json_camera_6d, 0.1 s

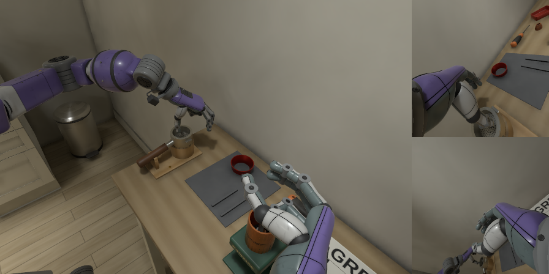R 78 55 353, -46 -59 66, 87 -18 45, 30, tips 15 24 124, 24 69 125, 6 70 125, -10 40 66. L -38 -29 817, 2 75 67, -99 12 -11, 79, tips 15 0 124, 24 -94 126, 6 -94 125, -10 -40 66. Base. Camera 646, -1 -75 -66
{"right": {"position": [0.078, 0.055, 0.353], "rotation": [0.147, -0.790, -0.595, 0.874, -0.177, 0.452], "gripper": 0.030, "thumb": [0.015, 0.024, 0.124], "index": [0.024, 0.069, 0.125], "middle": [0.006, 0.070, 0.125], "ring": [-0.010, 0.040, 0.066]}, "left": {"position": [-0.038, -0.029, 0.817], "rotation": [0.162, 0.655, -0.738, -0.987, 0.122, -0.108], "gripper": 0.079, "thumb": [0.015, 0.000, 0.124], "index": [0.024, -0.094, 0.126], "middle": [0.006, -0.094, 0.125], "ring": [-0.010, -0.040, 0.066]}, "base": [0.000, 0.000, 0.000]}

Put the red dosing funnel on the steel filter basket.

{"right": {"position": [0.078, 0.056, 0.353], "rotation": [0.147, -0.790, -0.595, 0.874, -0.177, 0.452], "gripper": 0.030, "thumb": [0.015, 0.024, 0.124], "index": [0.024, 0.069, 0.125], "middle": [0.006, 0.069, 0.125], "ring": [-0.010, 0.040, 0.065]}, "left": {"position": [0.010, -0.013, 0.804], "rotation": [0.196, 0.651, -0.734, -0.980, 0.145, -0.133], "gripper": 0.083, "thumb": [0.015, 0.002, 0.124], "index": [0.024, -0.096, 0.126], "middle": [0.006, -0.096, 0.125], "ring": [-0.010, -0.040, 0.066]}, "base": [0.000, 0.000, 0.000]}
